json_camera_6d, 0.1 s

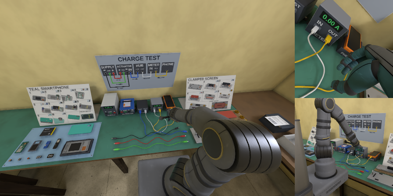R 153 145 707, -1 72 70, 15 -69 71, 21, tips 13 22 104, 20 56 106, 5 56 105. Base. Head -6 44. Camera 690, 0 -72 -70
{"arm": {"position": [0.153, 0.145, 0.707], "rotation": [-0.988, -0.114, 0.102, 0.152, -0.688, 0.710], "gripper": 0.021, "thumb": [0.013, 0.022, 0.104], "index": [0.020, 0.056, 0.106], "middle": [0.005, 0.056, 0.105]}, "base": [0.000, 0.000, 0.000], "head": [-0.101, 0.769]}

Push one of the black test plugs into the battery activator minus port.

{"arm": {"position": [0.187, 0.151, 0.705], "rotation": [-1.000, 0.011, -0.013, -0.017, -0.697, 0.716], "gripper": 0.021, "thumb": [0.013, 0.023, 0.104], "index": [0.020, 0.056, 0.106], "middle": [0.005, 0.056, 0.105]}, "base": [0.000, 0.000, 0.000], "head": [-0.100, 0.769]}
